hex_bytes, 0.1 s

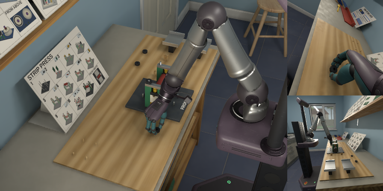R 54 1205 1159, 1 100 0, -72 1 -69, 20, tips 15 29 124, 24 64 125, 6 64 125, -10 41 57, -22 41 52. Base. Camera 1237, 0 66 75, 100 0 0

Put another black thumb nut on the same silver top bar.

7E77DF6F47F880A78EF1D800800800800800800800800800800800800800800800800800800
